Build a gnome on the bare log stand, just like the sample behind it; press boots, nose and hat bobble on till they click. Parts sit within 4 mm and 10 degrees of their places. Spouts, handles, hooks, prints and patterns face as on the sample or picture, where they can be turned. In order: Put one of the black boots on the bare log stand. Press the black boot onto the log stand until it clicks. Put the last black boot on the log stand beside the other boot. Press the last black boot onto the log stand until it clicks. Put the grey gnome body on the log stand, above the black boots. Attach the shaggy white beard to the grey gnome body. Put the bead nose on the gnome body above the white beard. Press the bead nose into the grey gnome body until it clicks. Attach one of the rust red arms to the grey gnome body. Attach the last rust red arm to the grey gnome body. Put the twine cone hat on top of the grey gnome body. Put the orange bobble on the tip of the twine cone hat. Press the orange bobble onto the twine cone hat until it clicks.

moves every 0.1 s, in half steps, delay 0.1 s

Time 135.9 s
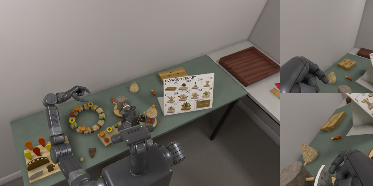C549 R500824495455543578586498551025t516519606i516575607m506543570r490541562l479539556e564837416 L442778482581558504481533408027t515482624i515424626m506456574r490460566l478461560e420789391

L570586543512508511500
L566590538513506512500
L562594529513506512500
L552590521510506512500
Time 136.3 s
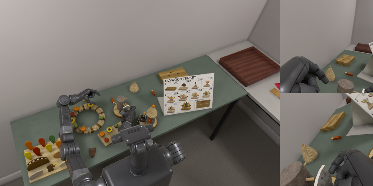C549 R500824495455543578586498551025t516519606i516575607m506543570r490541562l479539556e564837416 L453793489577563505474538411027t515482624i515424626m506456574r490460566l478461560e427792394

L539582514509506511500
L525566508508504509500
L513548502505502506500e507504502
L506532498504502505500e499502498
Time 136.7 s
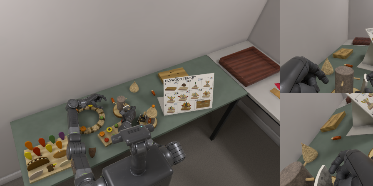C549 R500824495455543578586498551025t516519606i516575607m506543570r490541562l479539556e564837416 L461810493573568506468542415027t515482624i515424626m506456574r490460566l478461560e434795396

L499512498
hold
hold
hold
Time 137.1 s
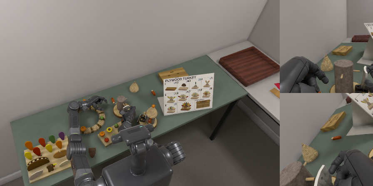C549 R500824495455543578586498551025t516519606i516575607m506543570r490541562l479539556e564837416 L462814493572569506466542416027t515482624i515424626m506456574r490460566l478461560e434795396

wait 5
R499496498499498498500
R497496500493498498500t501501500
R495494504489498496500e490492516
R494494505486498496500
